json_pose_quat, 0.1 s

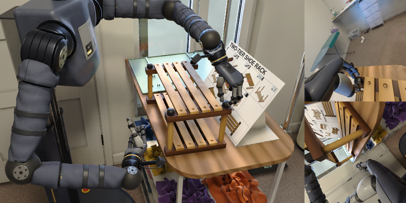R 289 -99 129, -30 77 56, 24 63 -74, 96, tips 15 -12 123, 21 106 124, 4 106 125, -13 107 122, -28 104 102. L 608 -28 213, 0 1 -100, -81 59 1, 17, tips 16 -30 124, 24 -63 125, 6 -63 125, -10 -41 66, -21 -39 59. Base. Camera 461 -967 806, -11 83 -55, 99 12 -1
{"right": {"position": [0.289, -0.099, 0.129], "rotation": [0.883, -0.427, -0.191, -0.045], "gripper": 0.096, "thumb": [0.015, -0.012, 0.123], "index": [0.021, 0.106, 0.124], "middle": [0.004, 0.106, 0.125], "ring": [-0.013, 0.107, 0.122], "little": [-0.028, 0.104, 0.102]}, "left": {"position": [0.608, -0.028, 0.213], "rotation": [0.002, -0.452, 0.892, 0.004], "gripper": 0.017, "thumb": [0.016, -0.030, 0.124], "index": [0.024, -0.063, 0.125], "middle": [0.006, -0.063, 0.125], "ring": [-0.010, -0.041, 0.066], "little": [-0.021, -0.039, 0.059]}, "base": [0.000, 0.000, 0.000]}

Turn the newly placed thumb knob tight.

{"right": {"position": [0.290, -0.099, 0.128]}, "left": {"position": [0.610, -0.026, 0.209], "rotation": [-0.002, -0.286, 0.958, 0.004], "thumb": [0.013, -0.032, 0.124], "index": [0.023, -0.063, 0.125], "ring": [-0.010, -0.040, 0.065], "little": [-0.021, -0.039, 0.060]}}
